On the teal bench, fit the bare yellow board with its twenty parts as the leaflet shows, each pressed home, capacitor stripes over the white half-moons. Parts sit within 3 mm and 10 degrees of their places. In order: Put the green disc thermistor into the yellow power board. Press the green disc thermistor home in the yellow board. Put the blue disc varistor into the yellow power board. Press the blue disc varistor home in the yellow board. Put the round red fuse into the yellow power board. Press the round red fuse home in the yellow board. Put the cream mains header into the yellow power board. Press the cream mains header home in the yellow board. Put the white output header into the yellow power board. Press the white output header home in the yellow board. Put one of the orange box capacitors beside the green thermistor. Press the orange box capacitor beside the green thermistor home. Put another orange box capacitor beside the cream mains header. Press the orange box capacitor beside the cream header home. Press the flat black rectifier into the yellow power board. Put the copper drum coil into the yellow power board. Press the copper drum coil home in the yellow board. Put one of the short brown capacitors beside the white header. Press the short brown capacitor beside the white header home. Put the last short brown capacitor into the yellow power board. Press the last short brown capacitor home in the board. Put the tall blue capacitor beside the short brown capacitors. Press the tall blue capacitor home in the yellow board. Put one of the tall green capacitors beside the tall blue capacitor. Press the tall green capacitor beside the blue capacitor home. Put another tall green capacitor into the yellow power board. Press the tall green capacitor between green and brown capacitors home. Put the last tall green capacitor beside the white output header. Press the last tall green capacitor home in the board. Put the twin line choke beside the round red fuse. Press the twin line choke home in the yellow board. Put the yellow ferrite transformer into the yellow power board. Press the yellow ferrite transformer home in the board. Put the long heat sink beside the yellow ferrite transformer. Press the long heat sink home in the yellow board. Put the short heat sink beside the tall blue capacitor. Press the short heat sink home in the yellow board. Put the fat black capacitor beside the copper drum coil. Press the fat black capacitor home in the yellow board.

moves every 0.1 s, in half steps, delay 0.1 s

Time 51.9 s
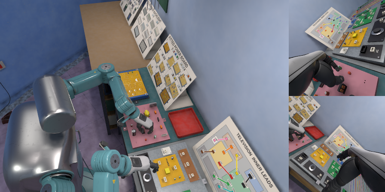C550 R503701321500600500596500527096t515488623i521606624m504606625e477685248 L513751392506600499403506522009t515470624i515436625m506456575e457713467

L503500488
hold
L500500500
hold
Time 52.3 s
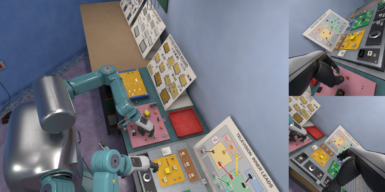C550 R503701321500600500596500527096t515488623i521606624m504606625e477686248 L513751389506600499403506524009t515470624i515436625m506456575e459713463

L500510500
L500528500i501500500
L500538500
L500540500
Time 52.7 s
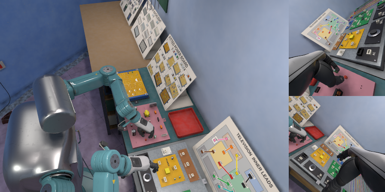C550 R503701321500600500596500527096t515488623i521606624m504606625e477686248 L514755389506600499403506524009t515470624i516436625m506456575e459715463

L500532500i499500500
L500526500
L500516500
hold
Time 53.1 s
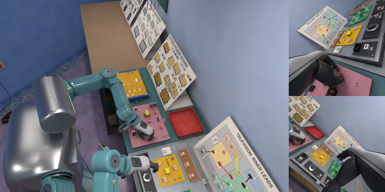C550 R503701321500600500596500527096t515488623i521606624m504606625e477686248 L514761389506600499403506524009t515470624i515436625m506456575e458719463

hold
Lt500498500i500502500
Lt500496500i500504500
Li500504500
Lt500496500i500505500
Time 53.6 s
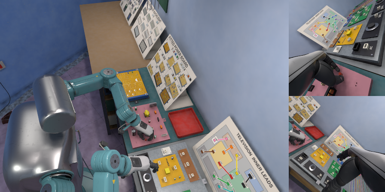C550 R503701321500600500596500527096t515488623i521606624m504606625e477686248 L514761389506600499403506524006t515468624i515438625m506456575e458720463

Lt500496500i500505500
Lt500496500i500505500
Lt500496500i501505500
Lt501497499i501503499m500500499
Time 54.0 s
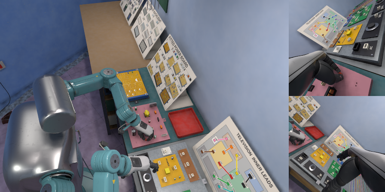C550 R503701321500600500596500527096t515488623i521606624m504606625e477686248 L514761389506600499403506524000t515465625i516442626m506456575e458720463

Lt501493498i501508497m501500497
Lt501488496i502512495
L500500500t501488496m500500497
L500492500t501487496i502512496m500500497
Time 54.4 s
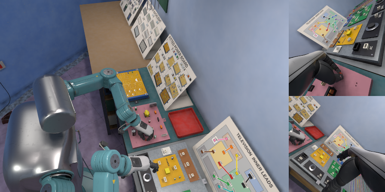C550 R503701321500600500596500527096t515488623i521606624m504606625e477686248 L514761389506600499403506524000t515464624i516444625m507456572e458720463

L500482500m500500497
L500466500m500500497
L500458500e504470500
L500468500m500500497
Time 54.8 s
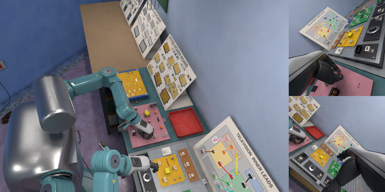C550 R503701321500600500596500527096t515488623i521606624m504606625e477686248 L514755389506600499403506524000t515463624i516444626m506456568e459716463

hold
hold
Lm500500497
hold
L497494507500496500500
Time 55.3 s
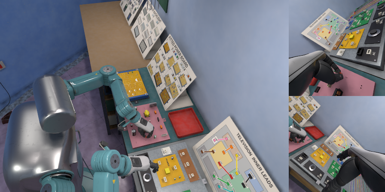C550 R503701321500600500596500527096t515488623i521606624m504606625e477686248 L514754389506600499403506524000t515463624i516444626m506456566e459715463

L492480525500490500500m500499498
L484474554500480500500
L475480587500468500500
L467490612500460500500e442490563
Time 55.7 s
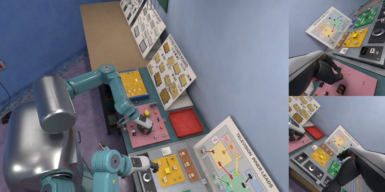C550 R503701321500600500596500527096t515488623i521606624m504606625e477686248 L512750394506600499402506516000t515463624i516444626m507455563e457713466

L465496624500454500500e432492567
L462500629500452500500e424494564
L462502629501452503500
L462500629501452503500
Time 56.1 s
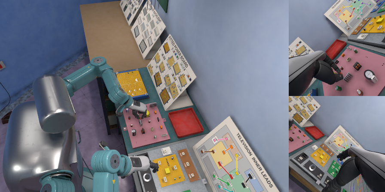C550 R503701321500600500596500527096t515488623i521606624m504606625e477686248 L504749419507600500401507485000t515463624i516444626m507455563e442712480

L462500629502452501500
L462500629502452501500
L462502629502452501500e421490530
L462500629500452500500
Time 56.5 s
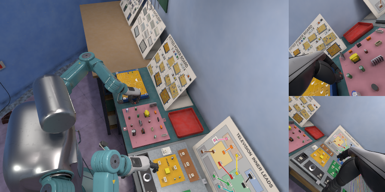C550 R503701321500600500596500527096t515488623i521606624m504606625e477686248 L496749447505600503413506452000t515463624i516444626m507455563e425712490

L462500629500452500500
L462500629502452501500
L462500629502452501500
L462500629500452500500
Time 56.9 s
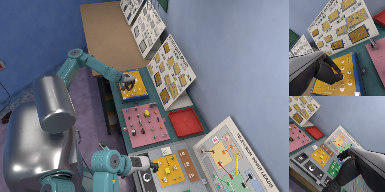C550 R503701321500600500596500527096t515488623i521606624m504606625e477686248 L488749474504600504435506425000t515463624i516444626m507455563e409711494

L462500629500452500500
L465502622502454501500
L469506608502460501500
L476516585502470501500
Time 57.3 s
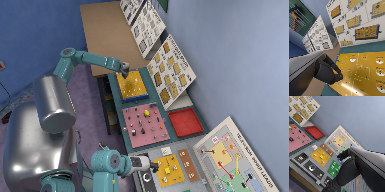C550 R503701321500600500596500527096t515488623i521606624m504606625e477686248 L480749501502600505464505407000t515463624i516444626m507455563e399710495

L484526554502480501500
L491530527502490501500
L499524508
L500516500
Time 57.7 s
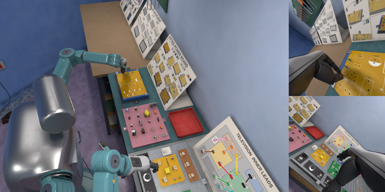C550 R503701321500600500596500527096t515488623i521606624m504606625e477686248 L476754514501600506480506402000t515463624i516444626m507455563e397711495

L501512498
L500508500
hold
hold
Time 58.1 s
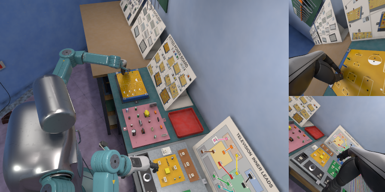C550 R503701321500600500596500527096t515488623i521606624m504606625e477686248 L476756514501600506480506402000t515463624i516444626m507455563e397711495

L500504500500480500500e517496500
L500498500500470500500
L501498498500516500500
L500500500500564500500
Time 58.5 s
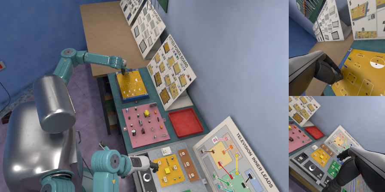C550 R503701321500600500596500527096t515488623i521606624m504606625e477686248 L476756514501600506491506401000t515463624i516444626m507455563e400711495

hold
L500498500500506500500
L503500499500478500500
L501500498500470500500
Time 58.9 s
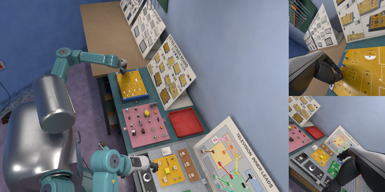C550 R503701321500600500596500527096t515488623i521606624m504606625e477686248 L476756514502600506466506406000t515463624i516444626m507455563e393710495

L500500500500478500500
L500500500
hold
hold
